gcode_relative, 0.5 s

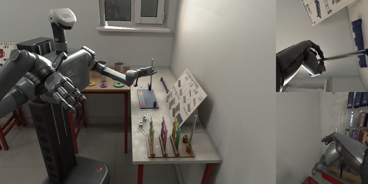R 392 -375 442, 75 11 -65, 45 -81 39, 96, tips 17 -13 122, 29 106 123, 6 107 125, -18 107 121. L 432 602 189, 14 98 -13, -93 9 -35, 0, tips 16 -34 107, 25 -55 109, 6 -45 63, -14 -43 56. Base. Camera 727 -860 772, -24 85 -47, 96 29 3

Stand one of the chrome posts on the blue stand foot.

T2 G91 G1 X-0.9 Y-1.1 Z-1.5
